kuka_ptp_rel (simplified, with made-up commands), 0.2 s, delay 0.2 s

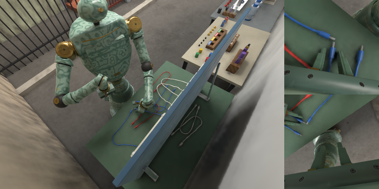R joints 55 37 -64 131 120 -140 136, 323 -140 1019, 1 0 -100, 0 -100 0, 30. L joints 39 1 -41 55 88 -110 -68, 416 14 815, -35 -37 -86, -73 69 0, 30. Torso joints 418. Base. Camera 877 -135 1859, -46 21 -86, 50 86 -6

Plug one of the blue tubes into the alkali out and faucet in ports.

R: PTP_REL {A1 0.11, A2 0.03, A3 -0.18, A4 0.31, A5 0.03, A6 0.00, A7 0.34}
L: PTP_REL {A1 -0.33, A2 0.51, A3 -0.10, A4 1.91, A5 0.55, A6 -1.01, A7 1.92}
L: GRIP(0.0)
